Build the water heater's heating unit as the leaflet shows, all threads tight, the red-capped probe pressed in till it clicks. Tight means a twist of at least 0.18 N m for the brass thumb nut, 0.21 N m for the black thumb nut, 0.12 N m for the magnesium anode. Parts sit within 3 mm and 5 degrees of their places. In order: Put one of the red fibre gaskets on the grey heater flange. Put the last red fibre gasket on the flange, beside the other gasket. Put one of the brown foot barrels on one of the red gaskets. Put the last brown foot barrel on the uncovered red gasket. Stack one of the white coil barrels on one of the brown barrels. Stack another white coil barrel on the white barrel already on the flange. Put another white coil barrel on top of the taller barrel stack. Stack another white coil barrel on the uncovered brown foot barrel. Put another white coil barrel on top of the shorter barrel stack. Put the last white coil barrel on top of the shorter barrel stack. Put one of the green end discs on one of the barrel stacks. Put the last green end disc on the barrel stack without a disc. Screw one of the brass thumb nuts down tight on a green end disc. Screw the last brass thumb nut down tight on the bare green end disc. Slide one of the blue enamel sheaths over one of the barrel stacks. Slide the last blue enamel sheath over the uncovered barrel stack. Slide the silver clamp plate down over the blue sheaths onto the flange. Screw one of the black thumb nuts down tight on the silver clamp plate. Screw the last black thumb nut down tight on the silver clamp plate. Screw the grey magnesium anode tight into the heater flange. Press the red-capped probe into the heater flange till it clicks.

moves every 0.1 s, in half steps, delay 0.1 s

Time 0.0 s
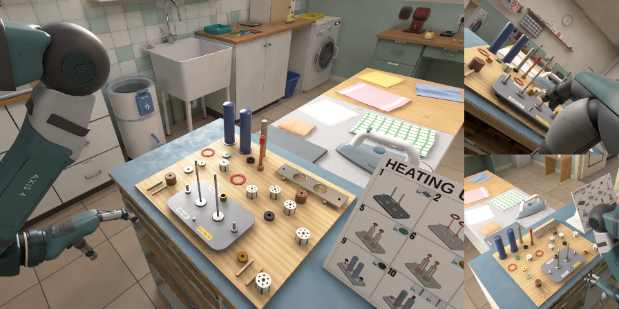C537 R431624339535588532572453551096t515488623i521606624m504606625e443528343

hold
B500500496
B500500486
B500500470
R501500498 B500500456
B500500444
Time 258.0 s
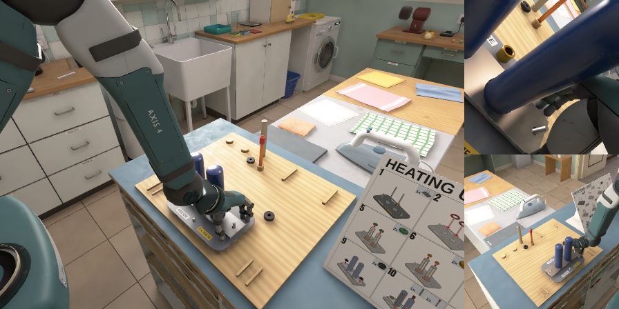C537 R500638356513598488570500571069t515504625i524588626m507589626e453501325

hold
R500502500m500500499
hold
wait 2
R502468500
R507434504t500505500i500495500m500494500
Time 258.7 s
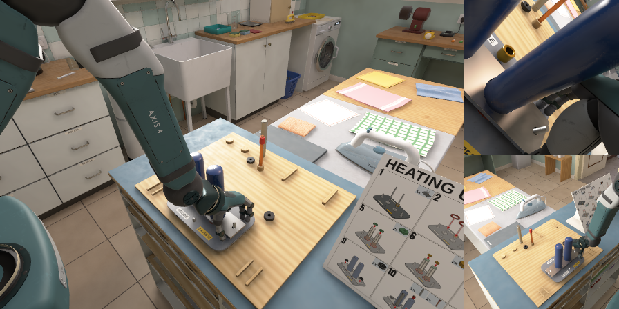C537 R500638356513598488570500571069t515505625i524588626m507589625e454501325

R525416515498498500500t500511500i500488500m500488500
R544418532498496500500t500511500i500488500m500488500
R553432559499490498500t500511500i500490500m500490500
R549450578497486497500t500503500m500495500
R530470594497480497500t500503500m500497500
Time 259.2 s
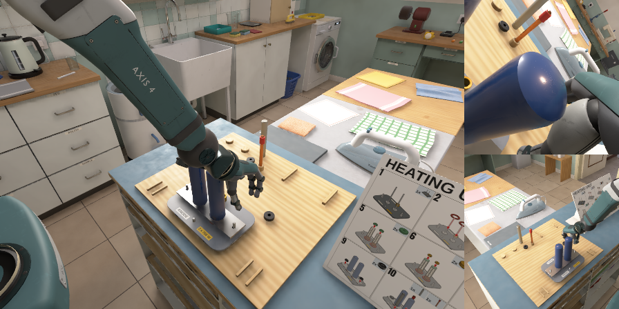C537 R509618365515598487566500575042t515518625i524574626m507575625e444493320

R513486606499478496500t500501500i500498500m500499500
R499502611499476496500t500510498i499495499m500495499
R489510611499476496500t500504499i500498499m500498500
R485520610499478498500t499500500i500502500m500501500
R485526610500480498500t500497501
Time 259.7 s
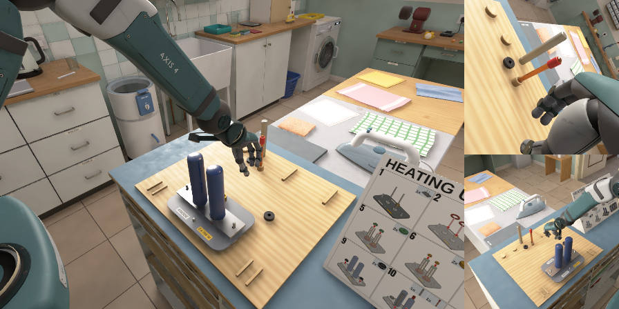C537 R511617392520597488550500587032t515524624i524570625m507571625e445498330

R489532609501480496500
R494538608499482496500t500499500
R501544603499484496500
R505548596501486496500
R508544576501490496500
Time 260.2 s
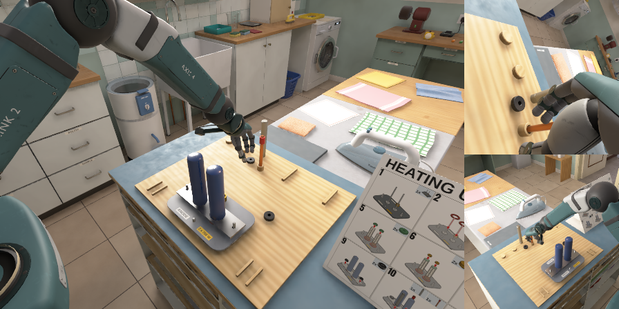C537 R511626419524596490535501594037t515521624i524573625m507573625e449512346

R507536553500494498500
R505520528500496498500
R501508511
hold
hold
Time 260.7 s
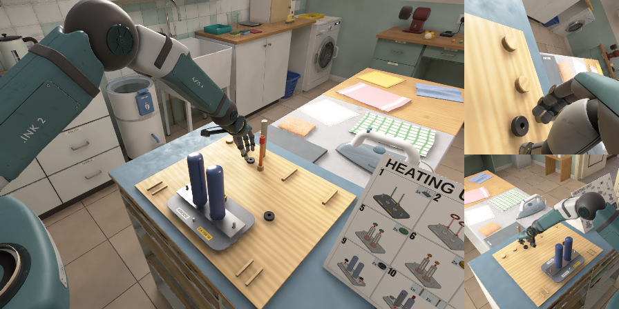C537 R512632429526596491531500595038t515521624i524573625m507573625e452522353

R509522513
R516544525
R515550522
R506540510
R500520500
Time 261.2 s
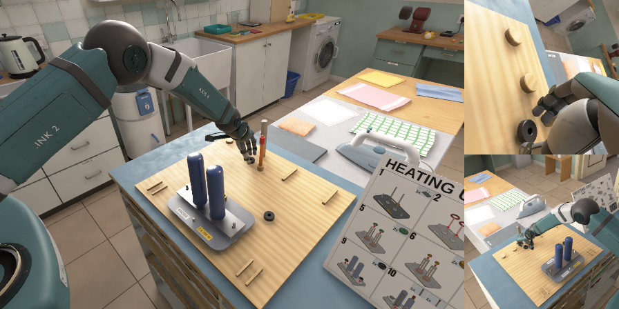C537 R515641433526596491531501595038t515521624i524573625m507573625e454530356

hold
R500502500
Rt500505500i500495500m500496500
hold
Ri500495500m500496500
Rt500504500i500495500m500496500
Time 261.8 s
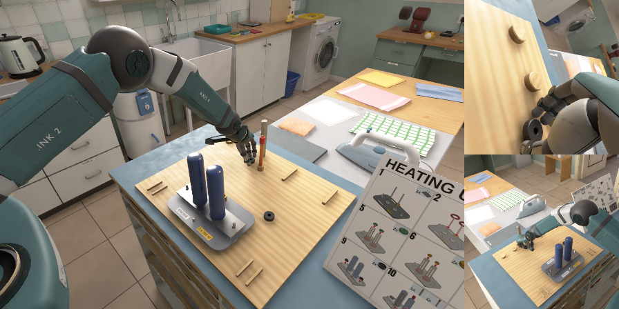C537 R515642433526596491531500595031t515524624i524570625m507570625e455532357

Ri500495500m500496500
Rt500504500i500495500m500496500
Rt500499500i500494500m500499500
Rt500502500i500498500
Rt500507498i499498499m500498499
